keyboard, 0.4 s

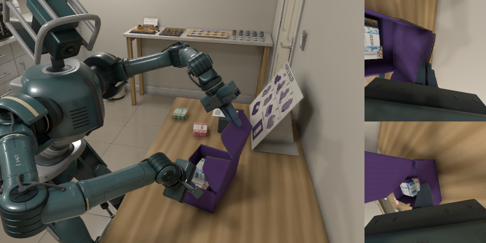R 44 621 661, 44 77 46, -36 62 -70, 0. L 172 441 759, 56 78 -30, 69 -63 -36, 2. Base. Camera 706, 1 50 87, 100 -1 0

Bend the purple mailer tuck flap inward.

L> d4 f24 s2 k9 l18 x2
